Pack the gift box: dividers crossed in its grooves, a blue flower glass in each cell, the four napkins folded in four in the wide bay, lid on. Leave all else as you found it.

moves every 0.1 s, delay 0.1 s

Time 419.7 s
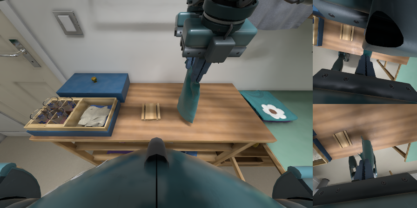C548 R529545323500598479600500499004e590506294 L529545306500598521600500499002e453492292 E500548

R500500500500500501500 B500540500
B499540500
B499539500
B500539500
B500538500
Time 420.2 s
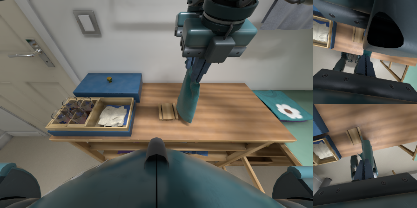C548 R528545323500598479600500499004e590506294 L529545306500598521600500499002e453492292 E500548

B500538500
B499536500
B499534500
B500533500
B500531500
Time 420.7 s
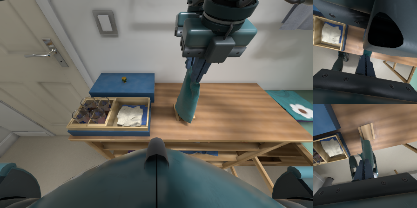C548 R529545323500598479600500499004e590506294 L529545306500598521600500499002e453492292 E500548

B500529500
B500527500
B500524500
B500521500
B499518500
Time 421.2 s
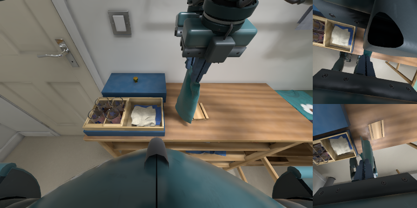C548 R529545323500598479600500499004e591506294 L529545306500598521600500499002e453492292 E500548

B499516500
B500513500
B500510500
B500507500
hold
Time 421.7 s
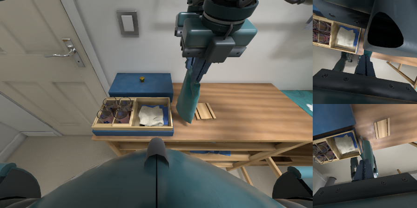C548 R529545323500598479600500499004e591506294 L529545306500598521600500499002e453492292 E500548

hold
hold
hold
hold
hold
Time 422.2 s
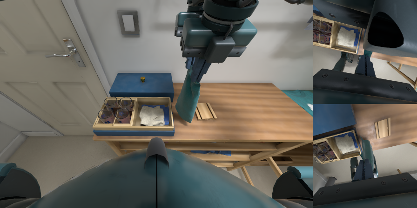C548 R528545323499598479600500499004e590506294 L529545306500598521600500499002e453492292 E500548

hold
hold
hold
hold
hold
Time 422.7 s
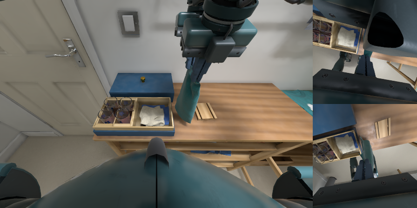C548 R528545323500598479600500499004e590506294 L529545306500598521600500499002e453492292 E500548

hold
hold
R499504500 L499504500
R498508501 L498508501
R497511502 L497511502
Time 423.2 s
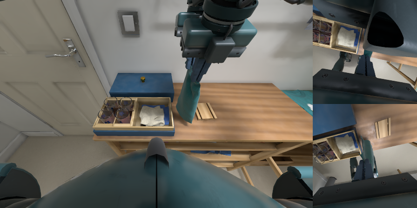C548 R528545323500598479600500499004e590506294 L528546306500598521600500499002e453493292 E500548

R497511502 L496511501
R496511501 L495511500
R494511500 L494511501
R491510500 L491510501
R489509501 L489508501
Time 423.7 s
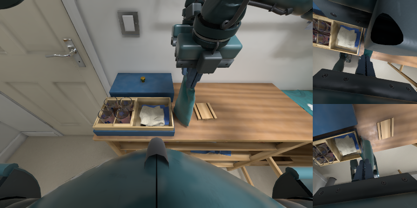C548 R526551323499598479600500499004e590509296 L526552307500598521600500499002e451495294 E500548

R487508501 L487508500
R486508500 L486508500
R486508500 L486509500
R486508500 L486509500
R485509500 L486509500
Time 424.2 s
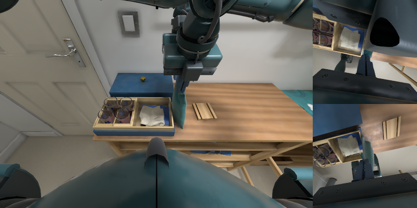C548 R520556323500598479600500499004e585510298 L519556307500598521600500499002e444496295 E500548

R485509500 L485509500
R485509500 L484509500
R485509500 L484509500
R484509500 L485509500e486500498
R484509500 L485509500
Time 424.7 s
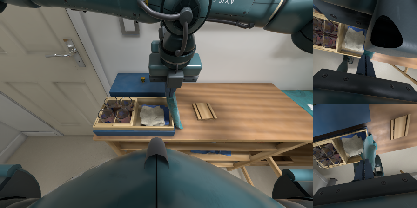C548 R511561323500598479600500499004e579512301 L511561307500598521600500499002e436498296 E500548

R484509500 L484508499
R484509500 L484509500
R485509500 L484509500
R485509500 L484509500
R484508500 L484509500
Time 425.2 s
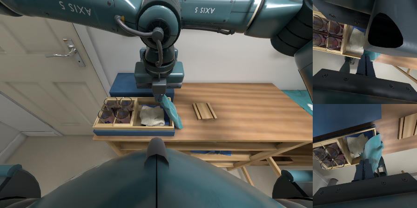C548 R503566323500598479600500499004e571514304 L503566307500598521600500499002e428499296 E500548

R484508500 L484508500
R485508500 L485508500
R485508500 L485508500
R485507501 L485507500
R485507500 L486507500
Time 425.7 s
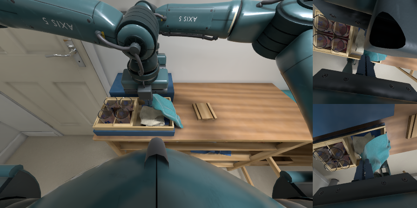C548 R495570323500598479600500499004e564516305 L494570307500598521600500499002e420502295 E500548

R486506500 L486507500
R487506500 L487506500
R487506500 L487506500e489501495
R488506500 L488506500
R489505500 L489506500
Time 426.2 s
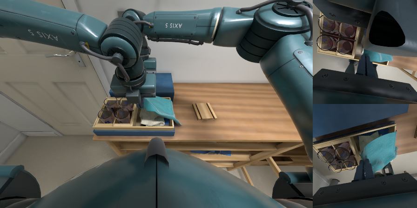C548 R487573323500598479600500499004e557518306 L487574307500598521600500499002e413505293 E500548

R489505500 L489505500
R490505500 L490505500
R491505500 L491504500
L495503500
R498501500 L498501500
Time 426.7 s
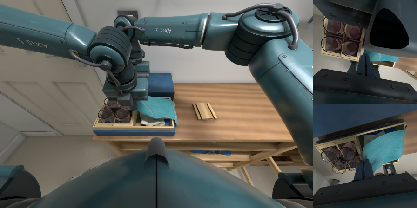C548 R482576323500598479600500499004e551520306 L482576307500598521600500499002e408506291 E500548

hold
hold
hold
hold
R498500500 L498500500
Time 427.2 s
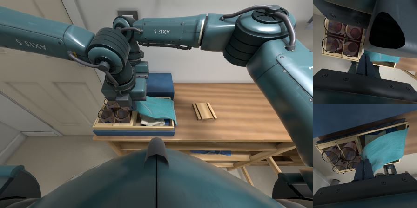C548 R481576323500598479600500499004e551520306 L481577307500598521600500499002e407507291 E500548

R495500500 L495501500
R493501500 L493501500
R492501500500499500500 L493501500
R492501500 L492501500
R492501501 L492502500
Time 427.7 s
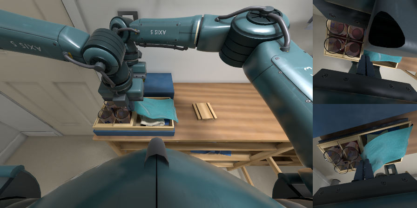C548 R479577323500598479600500500004e548521306 L479577307500598521600500499002e405508290 E500548

R492501501 L492502500
R492501500 L492501500
R493501500 L493501500
R494501500 L494501500
hold
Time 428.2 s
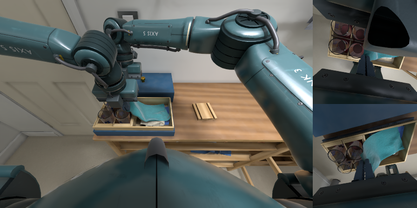C548 R474577324500598479600500500004e543522305 L475578307500598521600500499002e401509288 E500548

L499500500
hold
hold
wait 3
R500501499 L498500499
R500501497 L497500498
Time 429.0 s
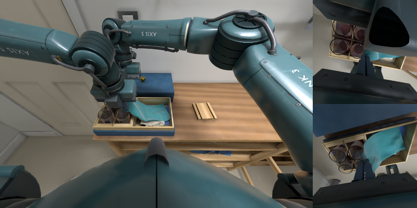C548 R474577324500598479600500500004e543522305 L474578307500598521600500499002e400509287 E500548

R501501496 L496500497
R501501496 L495501496
R501502497 L495501496
R500502496 L495500497
R501501496500501499500 L496500497
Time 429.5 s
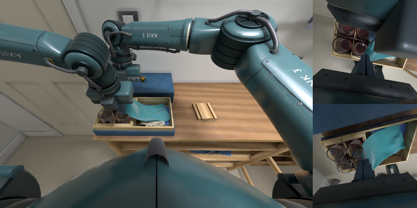C548 R474578322500598479600500500004e544522305 L471578306500598521600500499002e398510285 E500548

R501501497 L496500497499500501500
R501501499500500500500
R500500500
hold
hold
R500500500
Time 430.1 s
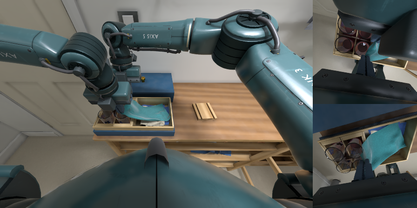C548 R474579321500598479600500499004e544522305 L470578305500598520600500499002e397510285 E500548

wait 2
R503499501 L504500500
R506499502 L508500501
R508498502 L510500501e510494506
R509499502 L510501501
R509499502 L511500502501499500500
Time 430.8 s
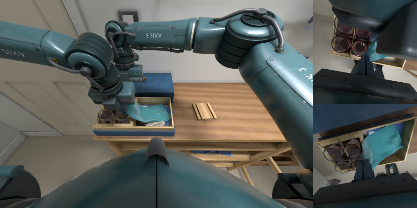C548 R477578321500598479600500499004e546521306 L473578305500598520600501499002e399509286 E500548

R510501502 L512500502
R511501502 L513500501
R511502502 L513501501
R510503502 L514501502
R510505502 L514502502
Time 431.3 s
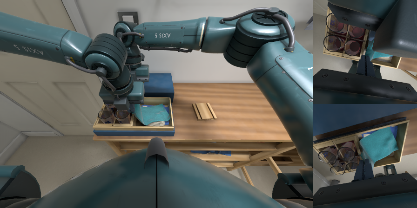C548 R482579322500598479600500499004e551521306 L480579306499598521600501500002e406508291 E500548

R510506502 L514502502
R511507502 L514503502
R510507502 L514505502
R510507502 L513507503
R511508502 L513508503e514500506
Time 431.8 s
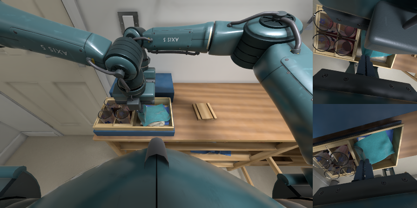C548 R488582323500598479600500499004e557522307 L487580307499598521600501500002e414508295 E500548

R511508502e510500500 L513509502e514500506
R511508502 L513509502
R510508502 L513508503
R510509503 L513509503
R509509502 L513510502
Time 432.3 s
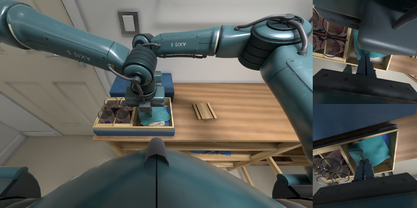C548 R493587325500598479600500499004e562523307 L494585309499598521600501500002e422509299 E500548

R509509502 L512510502
R509510502 L511510502
R509510502 L511510503
R509509502 L511510502
R508508502 L510510503
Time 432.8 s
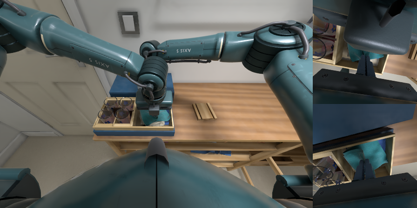C548 R498592326500598479600500499004e566526308 L501590310499598521600501500002e429511302 E500548

R508509502 L510510502
R507509502 L510510502
R507509502 L509510502
R507508501 L508510502
R506508501 L507510501
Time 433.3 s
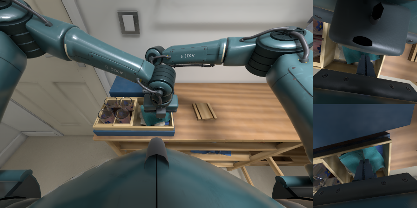C548 R502597327500598479600500499004e569528308 L506596311499598521600501500002e435515304 E500548

R505507501 L507509501
R505507501 L506508502
R505507501 L506508502
R505506501 L505507501
L503504500
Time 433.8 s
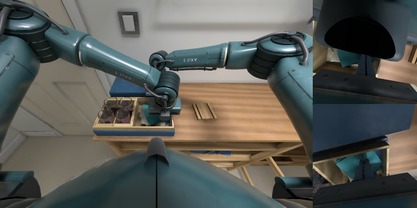C548 R505600327500598479600500499004e571530308 L509600312499598521600501500002e440518306 E500548

R501501500
hold
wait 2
R501500500500500500510 L501501500500500499510
R502500501500500501507 L501501500500501499508
R503501501
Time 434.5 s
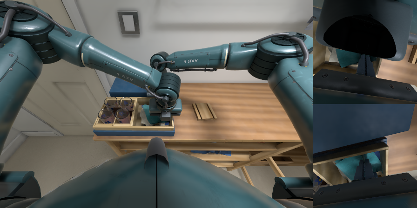C548 R506601327500598479600500499006e572530308 L510601312500598521600500500002e440519306 E500548

R503501500500499500505 L500500501500500500505
R503500500
R504500500500500500506 L500501500500500500509
R504500500 L501501500
R504500500 L501500500500500500503
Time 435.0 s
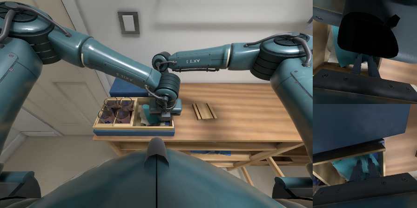C548 R508601327500598479600500500019e574530307 L510601312501598521600500500019e440519306 E500548

R503499500
R502499500
R501500500
R501500500500500500503 L501500500
hold
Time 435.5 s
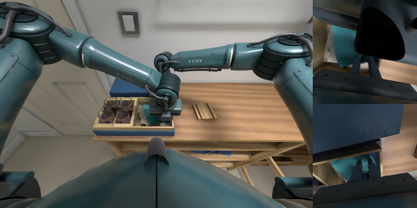C548 R509601327500598479600500500019e575530307 L510601312501598521600500500022e440519306 E500548

R500500500
hold
hold
hold
hold
hold
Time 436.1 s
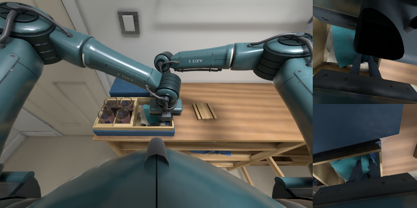C548 R509601327500598479600500500022e575530307 L510601312501598521600500500022e441519306 E500548

R500495500 L499494500
R500489500 L499488500499501500503
R501485500 L499484500e497489496
R501484500500501500503 L499483500
R500482500 L499482499
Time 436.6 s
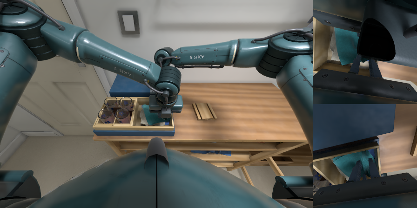C548 R509596327500598479600500500022e576528307 L510596312501598520600500499025e439516305 E500548

R499481499 L497481498
R498480500 L496480498
R498480500 L496479498500499501503
R497480500 L495479498
R496479500500500499503 L494479498500500500503
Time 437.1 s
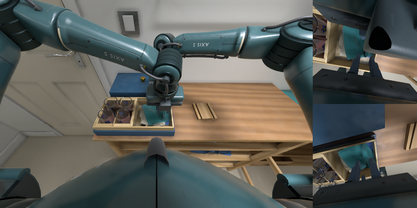C548 R509586327499598479600500499025e576523306 L508585311500598520600500499028e436511303 E500548

R494480500 L491480497
R491482500 L489482497
R490483500 L488483498
R491483501 L488484498
R492484501 L488485497
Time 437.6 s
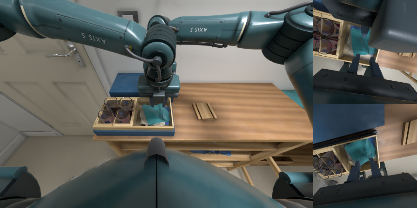C548 R505576327500598479600500499028e572519305 L503575310500598520600500499029e430506300 E500548

R492485500 L490486498
R492487500 L491487498
R494489500 L492490499
R497494500 L495494499
R499498500
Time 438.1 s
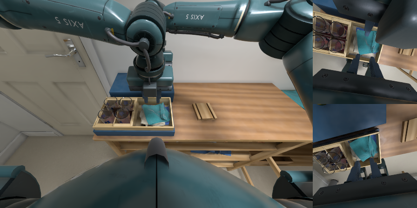C548 R501568327500598479600500499028e568515305 L498569309500598520600500499029e424504297 E500548

hold
hold
hold
R500507501500500500497 L501507502500500499497e501501501
R500514502500499499492 L503514503500500499491e502503503
R500520502 L503519504500500499500
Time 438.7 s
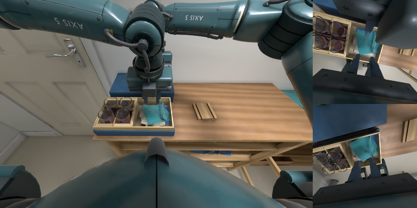C548 R501570328500598479600499499021e568516305 L498570309501598520600499499025e423504297 E500548

R500522502500500499493 L504521504500500498493
R499524502500500499500 L504524504
R499525502500500498495 L504525505500500498495
R499526502e494508503 L504525505501500498500
R499526502500500499500 L504526505501500498500
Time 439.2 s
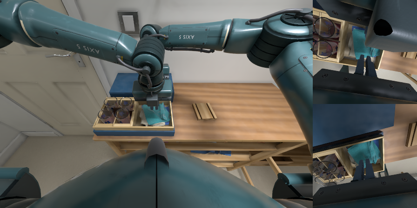C548 R500583329503598479600497500006e566521307 L500583311504598520600496499007e425509300 E500548

R500526502500500499500 L503526504
R500525502 L502525503500500499500
R500524501 L501524502
R500522500500500500504 L501522501500500500504
R501520500500500500504 L501520501500500500504
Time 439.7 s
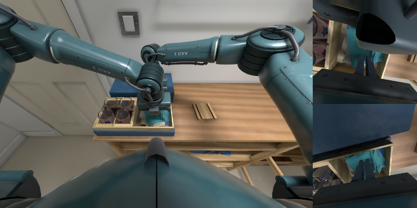C548 R500596329504598479600495500006e564527308 L502596313505598521600495499008e427517304 E500548

R501516500 L500517501500500500497e504505502
R500510500500500500497 L500510501e503502501
L500502500500500500497
hold
L500500500500500500507
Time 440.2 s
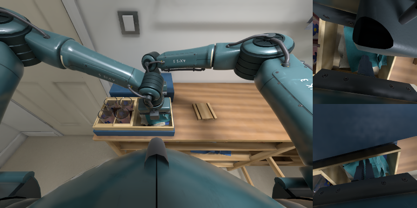C548 R500602329505598479600495500005e563531309 L502602313505598521600495499000e429520305 E500548

hold
hold
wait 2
R500501500 L500501500
R500502500
R500503499 L500502500
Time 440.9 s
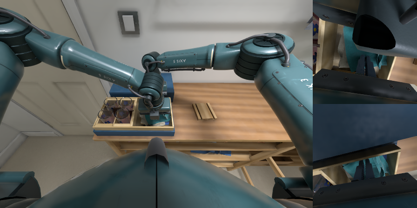C548 R500602330505598479600495500005e563531309 L502602314505598521600495499004e429520305 E500548

L500502500
R500502499 L500502500
R501502500500500500505 L501502500500500500507
R503503500 L502502501
R503502500500500500511 L503501501500500500507
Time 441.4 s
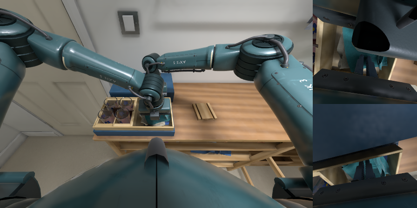C548 R501603329505598479600495500009e563531309 L502603314505598521600495499011e429520305 E500548

R503502499 L504501500
R503502499500500501505 L504502500500500500506
R504503499 L503502500
R504503500500500500506 L503502501500500501506
R504502500500500500500 L503501501
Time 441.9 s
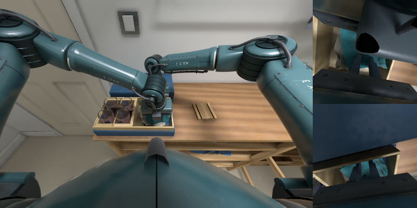C548 R503605329504598479600496500025e566532309 L504604314505598521600495499026e431521306 E500548

R503502499500500500506 L504501500500500500506
R503503499500500500500 L504501500500500500500
R503502499500500500506 L503501500500500500506
R504502500 L503501500
R504502500499500500506 L503501501500500501506
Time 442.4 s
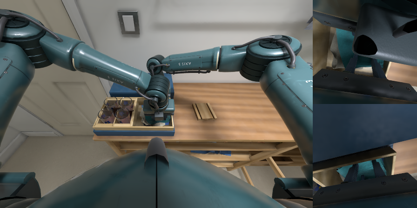C548 R504605329503598480600497500039e567532308 L506604314504598521600496499040e433521306 E500548

R504502499 L503501501
R503502499 L503501500
hold
hold
hold
R501497499500500500500 L500496500
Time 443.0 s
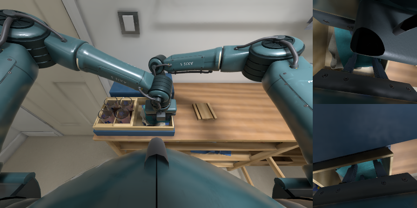C548 R505605329503598479600497499045e569532308 L507604314503598521600497499045e436522307 E500548

R500491499 L500490500500500501500
R500487500500500501500 L499485501500499502500
R499484500 L499483500500499502497
R499483500500500501500 L498482499
R499482500500500501497 L498481499500500501500
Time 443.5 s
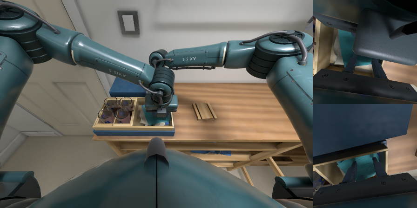C548 R505599329501598479600499500045e570529308 L507598314501598521600499500043e435518306 E500548

R499481500 L498480498
R499480499 L498480497
R499480499 L496480496
R499479499 L496479497500500500497
R499480499 L495479497
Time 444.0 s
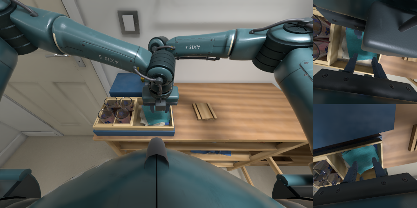C548 R505588328500598479600499499042e571525307 L505587312500598521600500500043e433513303 E500548

R499480499500500500497 L494480497
R499480499 L492481496
R499480500 L490482496
R498481501 L490483497e488489492
R498482500 L490484497
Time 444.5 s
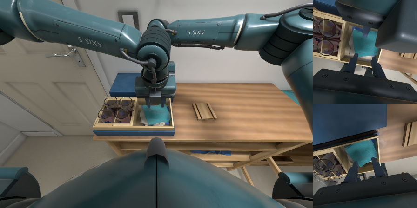C548 R504577328500598479600500499039e571519305 L501576311500598521600500500040e427508300 E500548

R499483500 L491484497
R499484500 L492485497
R499486500 L492487498
R499488500 L493490498
R499493500 L496494499
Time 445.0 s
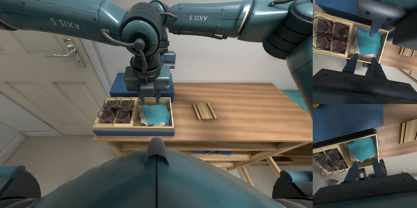C548 R504569328500598479600500499039e570516304 L496569309500598521600500500040e422504296 E500548

L499498499
R500500500
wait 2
R500499500 L500498500
R500494500e500492499 L500493500e500493499
R500486500e500484499 L500486500e500485500
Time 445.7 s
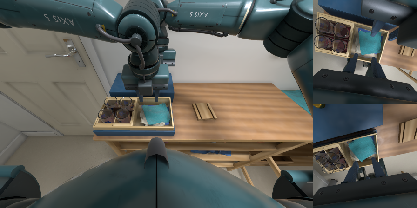C548 R503568328500598479600500499039e569515304 L496567309500598521600500500040e421503296 E500548

R500479500e500479500 L500480500e500479500
R500475500e500477500 L500476500e499477499
R500474500e500476499 L500474500e499477499
R500476500e500477500 L500476500e499478500
R500478500e500478500 L500478500e500478500
